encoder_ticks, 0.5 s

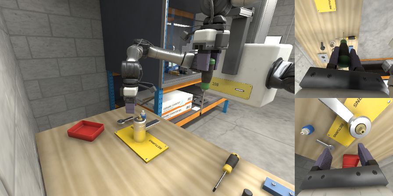R joints 107 38 -114 100 -79 75 93, 538 -191 153, 0 0 -100, 57 82 0, 72. L joints 141 25 -113 111 134 -79 155, 393 69 366, -1 2 -100, -99 12 1, 28. Torso joints 324. Base. Camera 804 343 426, -52 -78 -36, -84 55 2
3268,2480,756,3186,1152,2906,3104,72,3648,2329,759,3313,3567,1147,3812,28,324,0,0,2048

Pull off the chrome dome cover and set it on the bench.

3251,2387,753,3174,1158,2873,3483,72,3649,2330,759,3313,3568,1147,3811,0,324,0,0,2048
